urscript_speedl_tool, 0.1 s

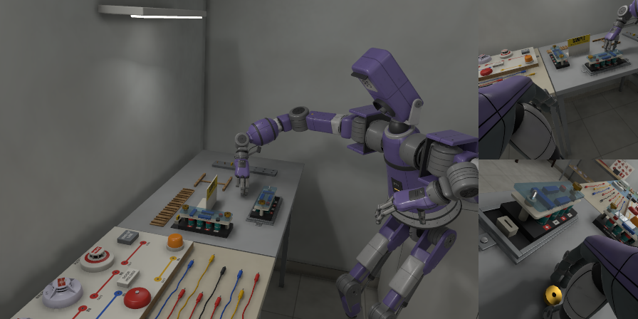R 59 743 1624, 1 100 1, 2 1 -100, 34, tips 15 22 125, 24 71 126, 6 71 125, -10 40 66. L 486 520 999, 10 91 41, 97 0 -25, 96, tips 15 12 123, 21 -106 124, 4 -106 125, -13 -107 122. Base. Camera 1582, 2 35 94, 100 -5 0

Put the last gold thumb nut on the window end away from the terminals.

speedl(in_tool([0.000, 0.001, 0.012, 0.00, 0.00, 0.00]), a=5) # right
rq_move(164) # right
set_thumb([0.000, 0.000, 0.000]) # right
set_index([0.000, 0.000, 0.000]) # right
set_middle([0.000, 0.000, 0.000]) # right
set_ring([0.000, 0.000, 0.000]) # right
speedl(in_tool([0.000, 0.000, 0.000, 0.00, 0.00, 0.00]), a=5) # left
rq_move(0) # left
set_thumb([0.000, 0.000, 0.000]) # left
set_index([0.000, 0.000, 0.000]) # left
set_middle([0.000, 0.000, 0.000]) # left
set_ring([0.000, 0.000, 0.000]) # left
set_base([0.000, 0.000, 0.00])
